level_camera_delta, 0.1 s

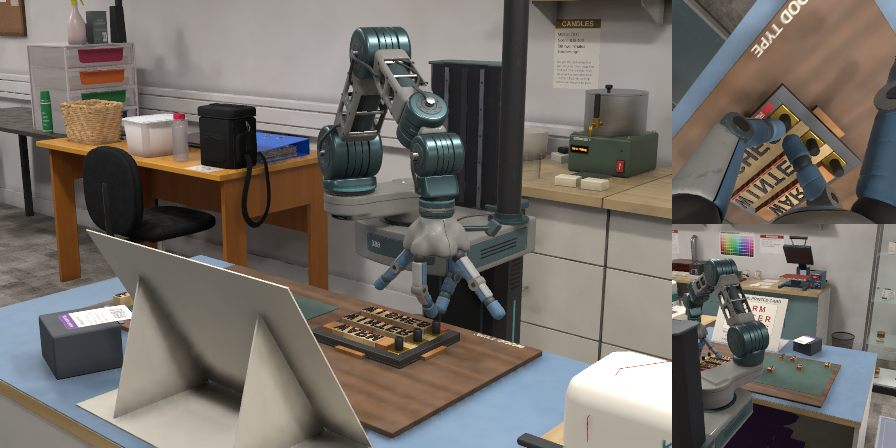R 166 507 1465, 1 100 -1, -68 0 -73, 4, tips 0 -12 158, 124 0 138, 0 11 158, -124 0 138. Base. Camera 585, 0 24 97, 100 1 0

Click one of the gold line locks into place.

R500503499501500501497t500506500i500500500m500495500r499500500 B500500500
